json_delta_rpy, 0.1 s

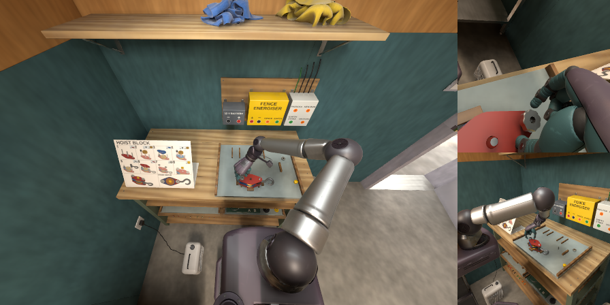R 464 89 88, 1 0 -100, -62 79 0, 25, tips 15 19 124, 15 74 125, 7 43 74, -10 40 66, -21 39 59. Base. Camera 19 155 866, 63 2 -78, 3 -100 0

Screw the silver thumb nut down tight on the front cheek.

{"arm": {"rotation": {"roll": 0.1, "pitch": 0.1, "yaw": 11.2}}}
